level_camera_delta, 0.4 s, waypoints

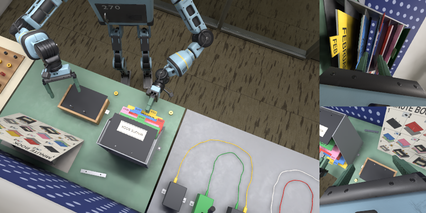R -410 1006 404, 15 81 -57, -97 0 -26, 110. L -40 1188 380, -38 1 -92, 0 -100 -1, 28. Base. Camera 1324, 2 95 32, 100 -2 0

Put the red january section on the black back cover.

R500500500 L484498453499500499500 B500500500
